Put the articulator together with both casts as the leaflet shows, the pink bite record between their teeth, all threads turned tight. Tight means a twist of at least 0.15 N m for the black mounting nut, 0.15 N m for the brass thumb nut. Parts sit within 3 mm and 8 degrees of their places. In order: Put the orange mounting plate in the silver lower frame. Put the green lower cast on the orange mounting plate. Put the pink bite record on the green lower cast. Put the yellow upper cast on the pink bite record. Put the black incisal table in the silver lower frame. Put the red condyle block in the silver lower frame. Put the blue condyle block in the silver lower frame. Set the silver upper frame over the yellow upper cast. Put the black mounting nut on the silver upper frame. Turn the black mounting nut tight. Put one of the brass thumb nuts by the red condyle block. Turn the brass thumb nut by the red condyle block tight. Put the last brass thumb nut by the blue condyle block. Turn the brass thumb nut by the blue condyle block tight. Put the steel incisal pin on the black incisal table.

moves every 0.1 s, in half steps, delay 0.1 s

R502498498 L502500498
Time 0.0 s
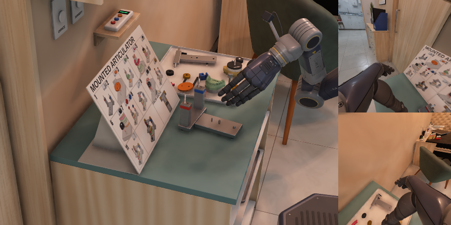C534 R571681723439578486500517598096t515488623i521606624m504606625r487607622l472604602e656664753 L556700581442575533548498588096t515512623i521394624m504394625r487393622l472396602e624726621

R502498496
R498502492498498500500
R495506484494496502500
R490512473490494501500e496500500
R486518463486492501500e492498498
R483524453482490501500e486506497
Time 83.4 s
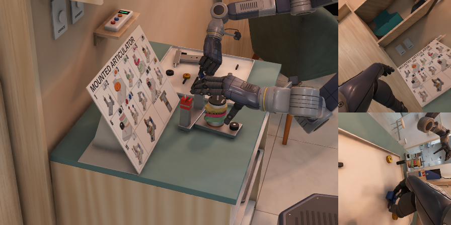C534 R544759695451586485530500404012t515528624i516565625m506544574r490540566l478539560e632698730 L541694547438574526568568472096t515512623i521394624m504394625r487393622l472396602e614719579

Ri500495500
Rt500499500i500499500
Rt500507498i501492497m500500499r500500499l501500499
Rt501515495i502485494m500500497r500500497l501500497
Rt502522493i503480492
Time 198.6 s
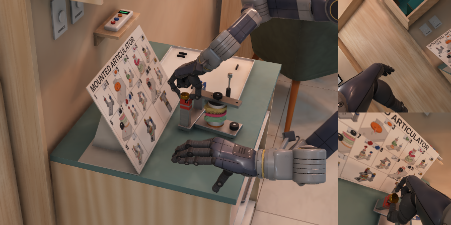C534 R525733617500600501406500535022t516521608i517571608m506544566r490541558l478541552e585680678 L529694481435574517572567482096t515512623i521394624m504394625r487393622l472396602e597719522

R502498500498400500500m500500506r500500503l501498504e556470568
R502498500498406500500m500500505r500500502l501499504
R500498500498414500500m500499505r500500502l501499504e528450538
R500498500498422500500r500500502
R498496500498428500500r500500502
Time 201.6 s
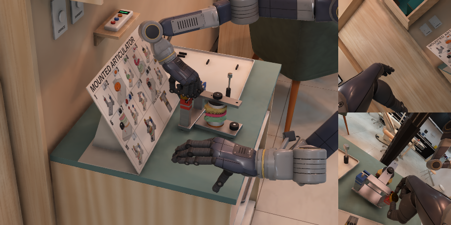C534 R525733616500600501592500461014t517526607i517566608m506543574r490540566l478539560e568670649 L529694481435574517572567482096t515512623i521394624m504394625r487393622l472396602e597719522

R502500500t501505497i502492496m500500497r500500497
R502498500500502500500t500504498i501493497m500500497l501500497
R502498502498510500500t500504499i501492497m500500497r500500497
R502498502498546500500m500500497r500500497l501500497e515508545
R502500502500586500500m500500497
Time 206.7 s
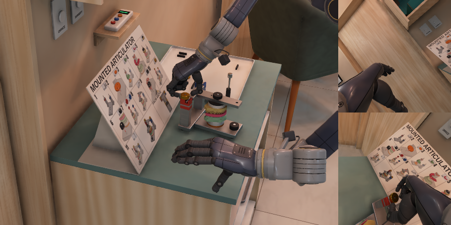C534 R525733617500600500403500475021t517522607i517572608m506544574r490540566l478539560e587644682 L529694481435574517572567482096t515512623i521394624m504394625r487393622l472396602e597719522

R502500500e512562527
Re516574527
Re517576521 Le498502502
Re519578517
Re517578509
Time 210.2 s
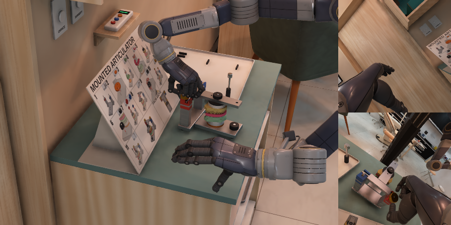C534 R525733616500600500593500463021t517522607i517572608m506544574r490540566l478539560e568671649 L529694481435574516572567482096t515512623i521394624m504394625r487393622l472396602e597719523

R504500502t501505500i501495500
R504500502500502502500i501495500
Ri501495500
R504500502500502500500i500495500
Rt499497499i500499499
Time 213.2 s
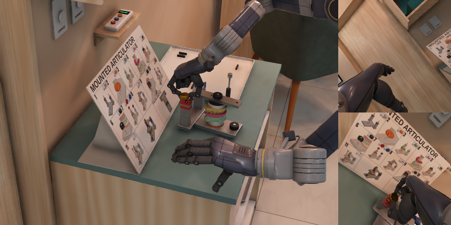C534 R525733617500600499412501547012t517528607i518565608m506545562r490543556l478542551e581678674 L529694481435574516572567482096t515512623i521394624m504394625r487393622l472396602e597719523

R502500498502606500500
R504500498502592500500e461508417
R504500500502552498500
R502500500502518498500
hold
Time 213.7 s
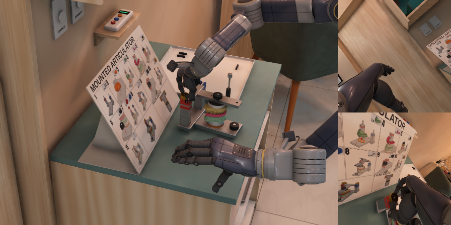C534 R526733617500600500465500594012t517528607i518565608m506545562r490543556l478542551e574680659 L529694481435574517572567482096t515512623i521394624m504394625r487393622l472396602e597719523

hold
R502500500500496500500t501504498i500494497
R502500500500494500500t500501500i500498500
R502500500500492500500t500499500i500501500
R500500502500482500500t499497500i500502500
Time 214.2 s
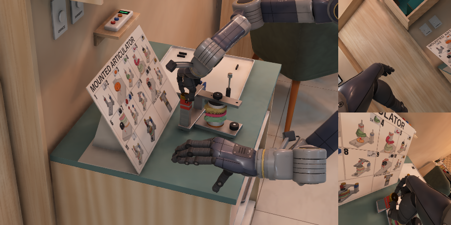C534 R526733617499600500463500593013t517528607i518566609m506545562r490543556l478542551e574680660 L529694481435574516572567482096t515512623i521394624m504394625r487393622l472396602e597719523

R500502502500448500500t499495501i500504500e514486539
R500500502500416500500t499494500i500506500m500500501r500500501l500500501
R502498502500400500500t500497500i499505499m500499505r500500503l500498504e541472585
R502498502500396500500i499502499m500498507r500499504l500499503
R502498502500396500500m500498508r500498507l501498505e557472582
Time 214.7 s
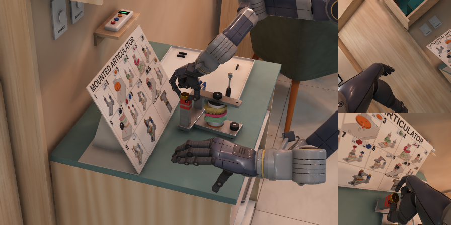C534 R525734617500600500414500551022t516522607i517572608m506544565r490542558l478541553e582675677 L529694481435574517572567482096t515512623i521394624m504394625r487393622l472396602e597719523

R500498500500398500500m500500506r500499504l501500503
R502498500500404500500m500500505r500501503l500500503e549464557
R502498500498412500500r500500502l500500502e534448540
R500498500498422500500r500499503
R498496500498432500500
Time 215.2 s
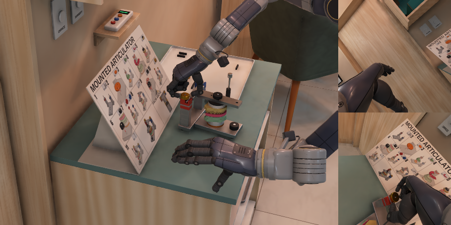C534 R526734617501600501406501465021t516522607i517572608m506543574r490541564l478540558e593664690 L529694481435574516572567482096t515512623i521394624m504394625r487393622l472396602e597719523

R498498502498438500500l501500501
R498496502498438502500
R500498500498436502500e502532498
R502498498498434500500l500499501e491538487
R502498498500430500500
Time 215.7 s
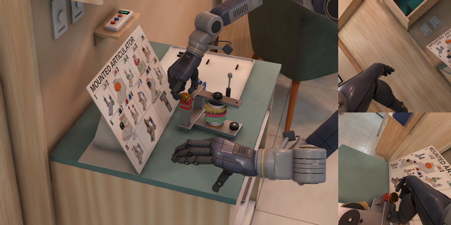C534 R525734617500600501442500418021t516522607i517572608m506543574r490540566l479540559e594668690 L529694481435574516572567482096t515512623i521394624m504394625r487393622l472396602e597719523

R502500498500416500500e464536462
R502500498500404500500
R502498496500396500500
R502498496500394500500e427496409
R502498498502396500500
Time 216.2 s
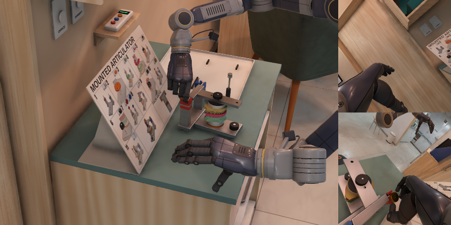C534 R525734616500600500523500403021t516522607i517572608m506543574r490540566l478539560e580674675 L529694481435574516572567482096t515512623i521394624m504394625r487393622l472396602e597719522

R504498500502396500500
R504500500502396500500e443482380
R504498500502402500500
R502496500502438502500
hold
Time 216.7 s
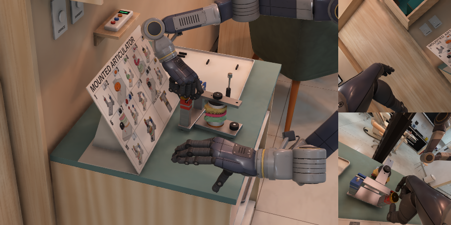C534 R525734616500600499591499459021t516522607i517572608m506543574r490540566l478539560e568670650 L529694481435574516572567482096t515512623i521394624m504394625r487393622l472396602e597719523

R504498504504496500500
hold
R502500502
hold
Rt501504500i500496500
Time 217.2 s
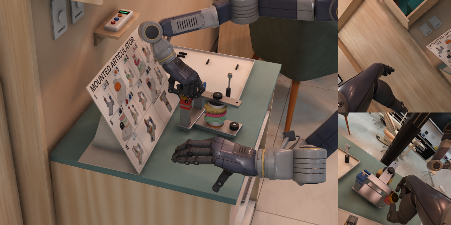C534 R525734616500600500593500463021t516522607i517572608m506543574r490540566l478539560e568670649 L529694481435574516572567482096t515512623i521394624m504394625r487393622l472396602e597719523

Rt501505500i500495500
R504498502500502502500i501495500
Ri501495500
R502498500500502500500t500502500i500499500
R502500500500502500500t500498499i500499499
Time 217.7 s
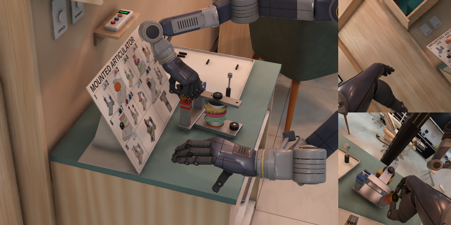C534 R525734616500600500593501462013t517526607i518566608m506543574r490540566l478539560e568670649 L529694481435574517572567482096t515512623i521394624m504394625r487393622l472396602e597719522

R504500500500502500500t500501499i500496498m500500499r500500499l501501499
R504500500500502500500t500504498i501493497m500500497r500500497l501500497
Rt500503499i501494498l501501497
R502498502500502500500t500503499m500500497r500500497
R502498502500510500500t500502499m500500497r500500497l501500498
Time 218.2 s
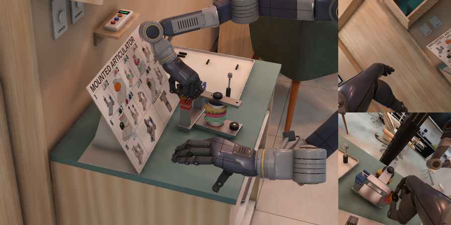C534 R525734616500600500592500461013t517527606i517565607m506543571r490540563l479539557e568670650 L529694481435574517572567482096t515512623i521394624m504394625r487393622l472396602e597719523

R502500502500546500500m500500497l500500498e513502543
R502500502500586500500m500500497r500500497l500500498
R502500504498604500500t501502499m500500497l500501498e548518607
R502500504498608502500t501503499i501495499m500500497r500501498l500501498
R502500504500608502500t501504498i501494498m500500497r500501498l500501498e568514600
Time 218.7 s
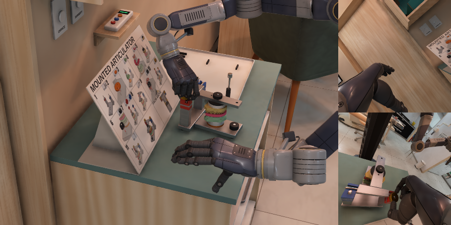C534 R525734616500600501551501414012t517527606i518565607m506543567r490540560l479540554e578673672 L529694481435574517572567482096t515512623i521394624m504394625r487393622l472396602e597719522

R502500502498608500500t501504498i501493498m500501498r500501498l500501498
R502500502498604500500t501505498i501492497m500501498r500501498e564494572
R502498502498598502500t501506498i501491497e547462555
R502500502500582502500m500501499r500501499l500501499
R504500502500566502500t501506497m500501499r500501499e511444517
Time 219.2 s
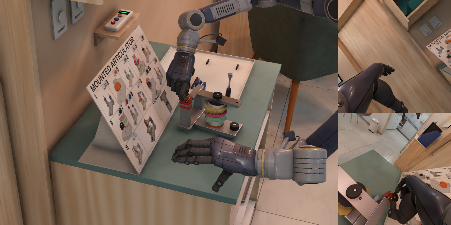C534 R525734617500600501459501409012t517528607i517565608m506544564r490541557l478541552e593667689 L529694481435574516572567482096t515512623i521394624m504394625r487393622l472396602e597719522

R504500502500558500500
R502500502498556500500
R504500500500554502500e483420481
R504500500500552500500
R504500500500550498500
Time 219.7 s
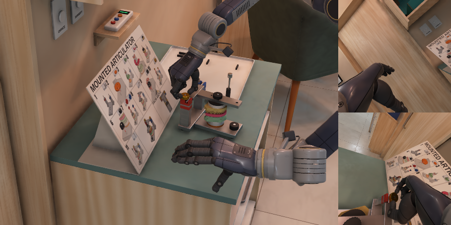C534 R525734617499600501418500442013t517528607i517565608m506545563r490542556l478542551e591649687 L529694481435574516572567482096t515512623i521394624m504394625r487393622l472396602e597719522

R504500500500550500500e489504491
R504500500500560500500
R504500500500578500500e470536474
R504500500500592500500
R502500498500602502500e444536436
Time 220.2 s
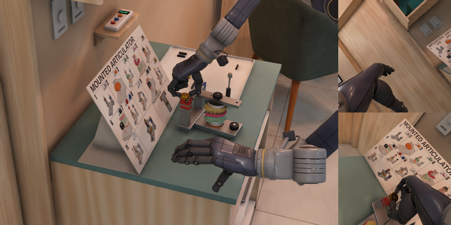C534 R525734617500600500400500498013t517528607i517565608m506545563r490542556l478542551e585655682 L529694481435574516572567482096t515512623i521394624m504394625r487393622l472396602e597719523

R502500498500608500500
R502500498500608500500e443532414
R502500500500608500500
R502500500500610498500e461538415
R502500500500596498500
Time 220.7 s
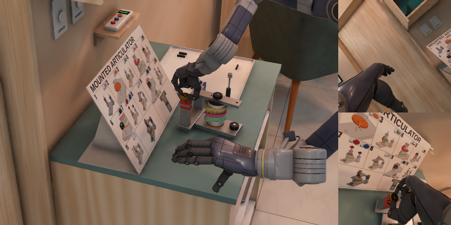C534 R526734617499600500444500583013t517527607i517565608m506545563r490542556l478542551e571664662 L529694481435574516572567482096t515512623i521394624m504394625r487393622l472396602e597719522

R502500500502556498500
R502500500
hold
hold
R502500500498498498500t501504498i501495498
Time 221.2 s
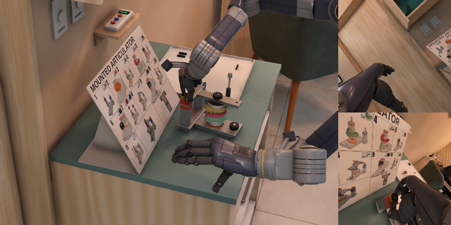C534 R526734617499600501475499597013t516527607i517565608m506545563r490542556l478542551e570667656 L529694481435574517572567482096t515512623i521394624m504394625r487393622l472396602e597719523

R502500500498496498500t500501500i500499500
R502500500498492498500t500499500i500501500
R502502502500482498500t500497500i500503500e503488512
R502502502500446500500t500495501i500503500
R500500502500410500500t499494500i499506500m500500501r500500501l500500501e526468566
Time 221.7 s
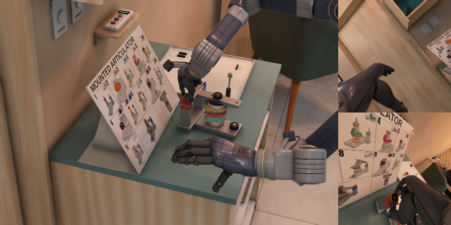C534 R525734617500600500463500593016t516525607i517567608m506545563r490542556l478542551e571664660 L529694481435574517572567482096t515512623i521394624m504394625r487393622l472396602e597719522

R502498502500394500500t500496499m500499505r500500503l501498503
R504498502500392500500t500499499i499503499m500498507r500499503l501497504e545470583
R504500502500390500500t501501499i500500499m500498508r500498507l500499503e555466582
R500498500500392500500m500500506l500499502
R500498500500398500500m500500504r500500504l500500502e553468557
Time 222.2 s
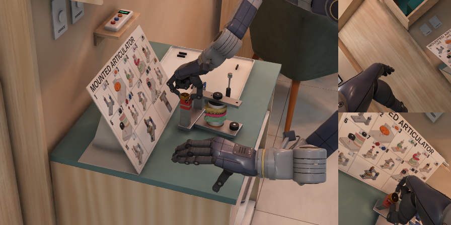C534 R525734617500600501402500520021t516522606i517572608m506543571r490540562l478540555e584655681 L529694481435574517572567482096t515512623i521394624m504394625r487393622l472396602e598719523

R502500500498404498500r500500502e538458534
R502498500498420500500m500500501r500500502l500500502e519446509
R498494500498440502500m500500501
R498496500498452500500l500500502
R498496500498456500500
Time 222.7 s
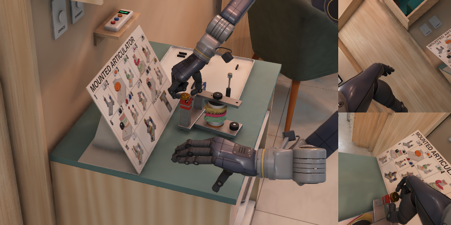C534 R525734617500600501414501448021t517522606i517571608m506543574r490540566l478540557e589644685 L529694481435574516572567482096t515512623i521394624m504394625r487393622l472396602e597719522

R500498502500454502500e516564527
R500500500500448500500l501500501
R502500500500442500500l501499501
R502498498500438500500
R502498498500430500500
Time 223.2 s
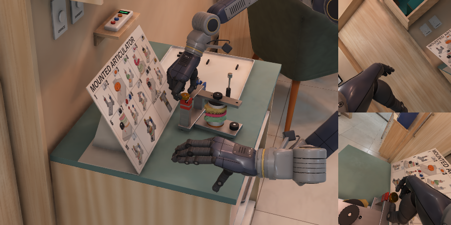C534 R525734617500600501448500415020t517522606i517571608m506543574r490540566l479539559e592664689 L529694481435574516572567482096t515512623i521394624m504394625r487393622l472396602e597719522

R502500498500412500500e463550458
R502500498500400500500
R502500498500394500500e431510418
R504500498500390500500
R502498498502388502500e427488385
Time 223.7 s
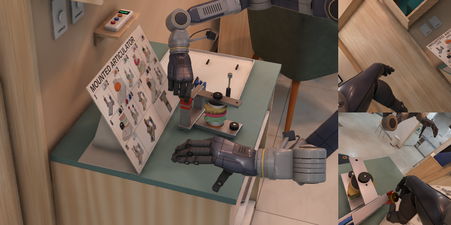C534 R525734617500600500532500405020t517522606i517571608m506543574r490540566l479539559e578671672 L529694481435574516572567482096t515512623i521394624m504394625r487393622l472396602e597719523

R504498498502390502500
R504496500504390500500
R504498500504404500500
R502496500504444500500
hold
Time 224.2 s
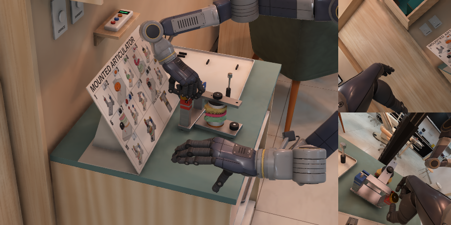C534 R525734616500600499595499470020t517522606i517571608m506543574r490540566l479539559e567669647 L529694481435574516572567482096t515512623i521394624m504394625r487393622l472396602e597719523

hold
hold
hold
Rt500501500i500498500
R504500500t501505500i501495500
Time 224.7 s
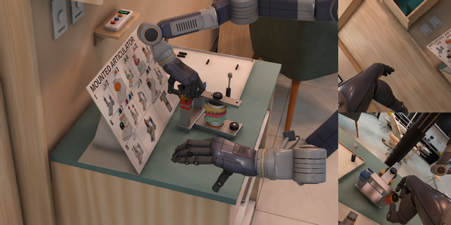C534 R525734616500600500596500473020t517522606i517571608m506543574r490540566l479539559e567669646 L529694481435574516572567482096t515512623i521394624m504394625r487393622l472396602e597719523

R504500500500502502500
Ri500495500e496492498
R504498502500502500500t500502500i500495500
R502498500500502500500t499497500i499500500
Rt499500499i500498498m500500499r500500499
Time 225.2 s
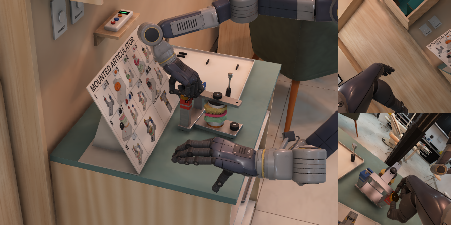C534 R525734616500600501596501471013t517526606i517566608m506543574r490540566l479539559e567667647 L529694481435574517572567482096t515512623i521394624m504394625r487393622l472396602e597719522

R502500500500502500500t500503498i501495497m500500497r500500497l500500498
Rt500507498i501492497l501500497
R504498502498510500500m500500497r500500497
R502498502498546500500t501506498i502492497m500500497r500500497l501501497
R502500502500586500500t501507498i501491497m500500497
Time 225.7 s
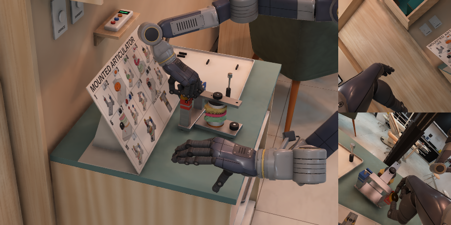C534 R525734616500600500593500464012t516527606i517565607m506543571r491540563l480539557e568668651 L529694481435574517572567482096t515512623i521394624m504394625r487393622l472396602e597719522

R502500502500604500500m500500497r500500497l500500498e543512609
R502500504498608500500m500500497r500500497l500500498
R502500504498610500500e568512608
R502500502500608500500m500500497r499501497l500501498
R502500502500606502500e565488580
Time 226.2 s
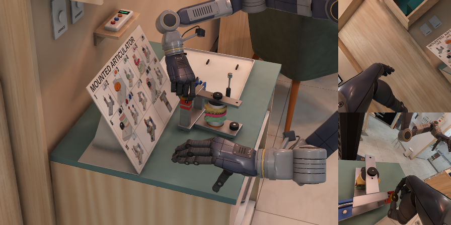C534 R525734616500600501522501402012t517528606i517565608m507543566r491540559l479540553e584671680 L529694481435574517572567482096t515512623i521394624m504394625r487393622l472396602e597719522

R502500502498602502500
R504500502498588502500i502491496m500501498r500501499l500501499e537450542
R504500502500572500500e513428519
R502500500500564500500
R504500500500558502500m500501499r500502499l500501499
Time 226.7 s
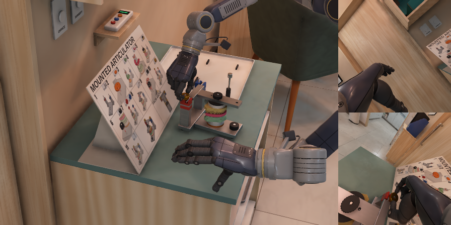C534 R525734617500600500443501418012t517528606i518565608m507544563r490541557l478541552e592656689 L529694481435574516572567482096t515512623i521394624m504394625r487393622l472396602e597719522

R504500500500550502500e480414469
R504500500500544500500
R504500500500542498500e485468477
R504502498500542498500e496520502
R506502498500552500500e503564520
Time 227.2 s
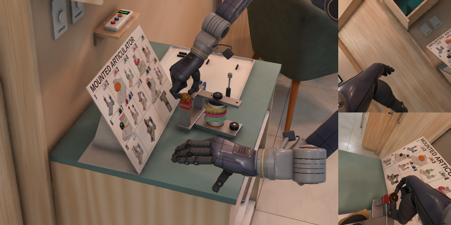C534 R525734617500600501413501450012t516528606i518565608m506545562r490543556l478542551e589643684 L529694481435574517572567482096t515512623i521394624m504394625r487393622l472396602e597719523

R504502500500572500500e495596514
R504500500500592500500
R504500500500604502500
R502500498500600502500e446538437
R502500498500562500500
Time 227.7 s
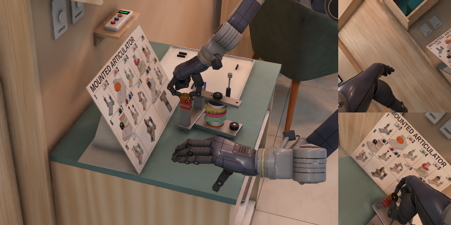C534 R525734617499600500403499524012t516528606i518565608m506545562r490543556l478542551e581661679 L529694481435574516572567482096t515512623i521394624m504394625r487393622l472396602e597719523

R502500500
hold
hold
hold
hold
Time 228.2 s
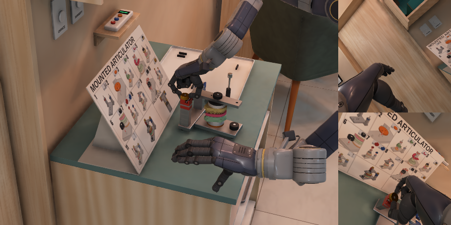C534 R526734617500600500409500541012t516528606i518565608m506545562r490543556l478542551e580661677 L529694481435574516572567482096t515512623i521394624m504394625r487393622l472396602e597719522

Rt502504498i501493497
R502500500500496500500t500501499i500498499
R500500500500492500500t500499500i500501500
R500500500502482500500t500497500i500502500
R500500500502454500500t500496500i500504500e522484529
R500500500500428500500t499495500i499505500m500500501
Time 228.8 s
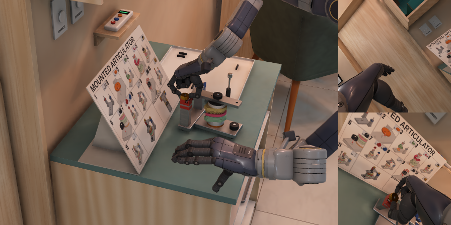C534 R525734617500600500404500529015t516526606i518567608m506545562r490543556l478542551e582660680 L529694481435574517572567482096t515512623i521394624m504394625r487393622l472396602e597719522

R502498502500414500500t500496500m500499505r500499502l500499501e545472549
R504498502500416500500t500498500m500499506r500498506l501498505
R502498502498448502500t501500500i500501499m500500506r500498504l500498504
R500498500498482502500i500500499m500500506r500497504l501498506
Rm500500505r500499505
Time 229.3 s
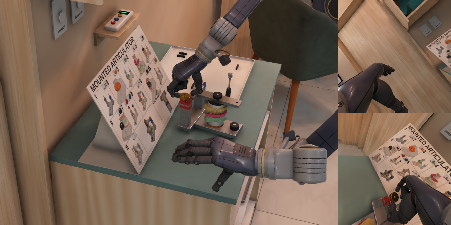C534 R525734617499600500405500469021t516522606i517572608m506544569r490541560l478540555e590655688 L529694481435574516572567482096t515512623i521394624m504394625r487393622l472396602e598719523

Rm500499504l501499504
Rt501504500i500496500r500501504
Rt501505500i500495500
hold
R502498500500502500500i500495500
